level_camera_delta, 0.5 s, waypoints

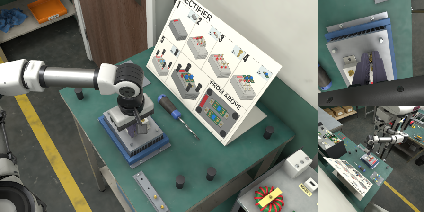R -72 821 522, -1 100 0, -83 -1 -56, 8. Base. Camera 906, 0 80 60, 100 0 0

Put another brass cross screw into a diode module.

R500512499500500500492 B500500500
